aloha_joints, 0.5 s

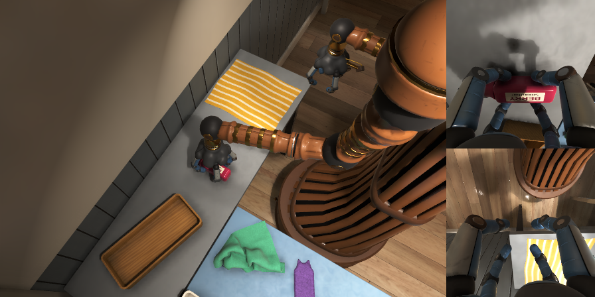R joints 7 -31 -2 121 -1 -90 -48, 299 -254 109, 0 0 -100, 74 67 0, 69, tips 0 -45 179, 45 0 179, 0 44 179, -44 0 179. L joints -87 11 100 85 -18 -82 31, 526 278 31, 0 12 -99, -74 -67 -8, 67, tips 0 44 178, 42 2 177, -2 -43 178, -43 -1 177. Torso joints 642. Base. Camera 164 658 1347, 26 -32 -91, -86 -50 -6
[-1.514, 0.193, 1.748, 1.492, -0.310, -1.429, 0.539, 0.34, 0.000, 0.044, 0.178, 0.042, 0.002, 0.177, -0.002, -0.043, 0.178, -0.043, -0.001, 0.177, 0.127, -0.543, -0.035, 2.111, -0.017, -1.567, -0.832, 0.36, 0.000, -0.045, 0.179, 0.045, 0.000, 0.179, 0.000, 0.044, 0.179, -0.044, 0.000, 0.179, 0.642, 0.000, 0.000, 0.000]

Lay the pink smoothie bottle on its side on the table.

[-1.547, 0.208, 1.788, 1.552, -0.322, -1.475, 0.517, 0.27, 0.000, 0.033, 0.173, 0.026, -0.003, 0.171, 0.004, -0.028, 0.172, -0.027, 0.006, 0.172, 0.127, -0.543, -0.034, 2.111, -0.016, -1.566, -0.833, 0.36, 0.000, -0.045, 0.179, 0.045, 0.000, 0.178, 0.000, 0.045, 0.178, -0.045, 0.000, 0.178, 0.642, 0.000, 0.000, 0.000]
